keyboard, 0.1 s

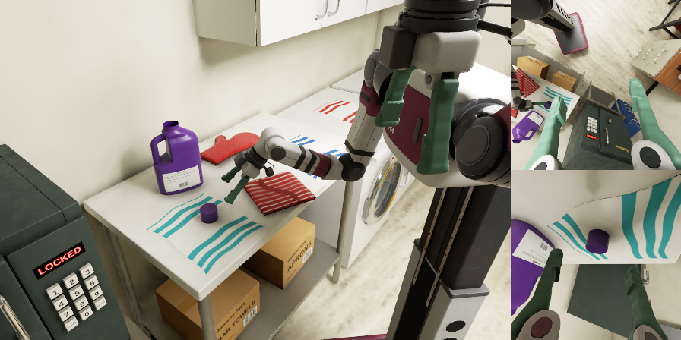R -100 620 870, -66 74 -10, 15 0 -99, 100. L 172 186 356, 0 100 0, 8 0 -100, 100. Camera 727, -1 54 84, 100 2 0

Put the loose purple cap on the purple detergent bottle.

R> a1 f1 s1 x10
